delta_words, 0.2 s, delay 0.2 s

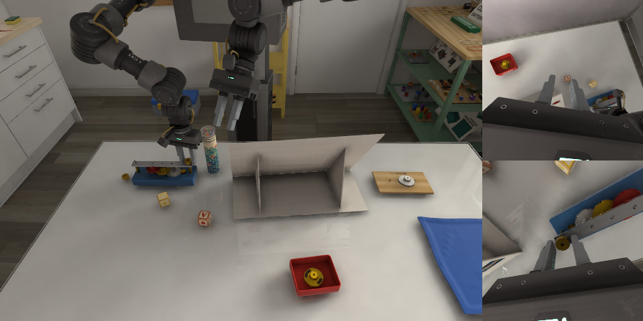R -215 669 798, 0 100 0, -95 0 31, 34. L -62 413 627, -31 81 -50, -85 0 53, 29. Base. Camera 758, -3 65 76, 100 5 0

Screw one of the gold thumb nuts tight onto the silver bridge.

R right 0 tipaway 0 close 11 L right 0
